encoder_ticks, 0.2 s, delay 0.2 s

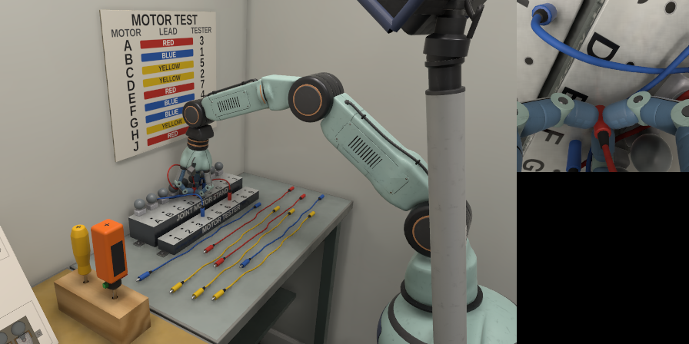R joints 0 36 64 0 62 -1, 631 3 71, 12 1 -99, 99 1 12, 7, tips 0 -13 133, 10 3 132, -10 6 132. Torso joints 136. Base. Camera -106 853 587, 48 -79 -37, -85 -53 3
2047,2454,2771,2052,2755,2041,7,0,-13,133,10,3,132,-10,6,132,136,0,0,2048

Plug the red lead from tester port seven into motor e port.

2047,2464,2765,2052,2752,2041,2,0,3,120,-10,-6,115,9,-5,115,135,0,0,2048
